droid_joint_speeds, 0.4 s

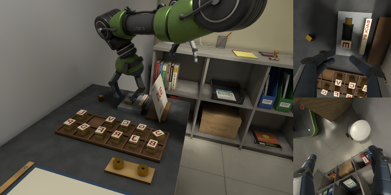R joints 0 42 34 0 -116 0, 613 -222 124, 0 0 -100, 100 0 0, 126, tips 0 -75 146, 12 74 147, -12 74 147. L joints 4 16 67 19 -111 29, 524 213 62, 13 0 -99, -84 -53 -11, 34, tips 0 26 145, 12 -25 147, -12 -25 146. Torso joints 742. Base. Camera 39 607 363, 63 -64 -44, -69 -72 8

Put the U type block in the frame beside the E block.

[0.00, 0.01, -0.03, 0.00, 0.01, 0.00, 0.00, 0.000, 0.000, 0.000, 0.000, 0.000, 0.000, 0.000, 0.000, 0.000, 0.42, -0.50, 0.58, 0.05, -0.01, 0.03, 0.73, 0.000, 0.000, 0.000, 0.000, 0.000, 0.000, 0.000, 0.000, 0.000, 0.000, 0.000, 0.000, 0.000]
